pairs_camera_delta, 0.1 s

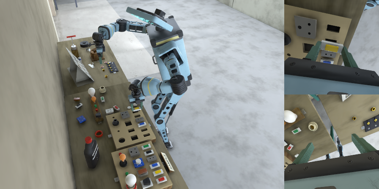R -358 -311 1971, 1 78 63, -11 -62 77, 110. L -40 102 1678, 2 78 63, 96 -20 22, 59. Base. Camera 1258, -2 -78 -63

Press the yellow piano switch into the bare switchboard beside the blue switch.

R: position x=+0 y=+0 z=+0 | L: position x=+18 y=+34 z=-39 rotation rx=-0.2 ry=-0.7 rz=-0.7 grip=-10
